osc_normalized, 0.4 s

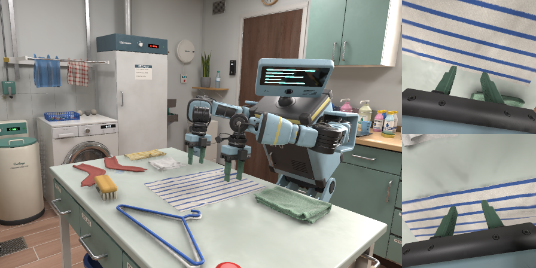R 612 -118 928, 8 -1 -100, -99 7 -9, 50. L 631 129 930, 9 1 -100, -99 7 -9, 50. Base. Camera 1402 835 1300, -64 -74 -20, -76 65 3

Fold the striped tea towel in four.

[0.180, 0.008, -0.226, 0.007, 0.124, -0.021, 0.09, 0.186, 0.002, -0.227, 0.008, 0.131, -0.015, 0.09, 0.000, 0.000, 0.000]
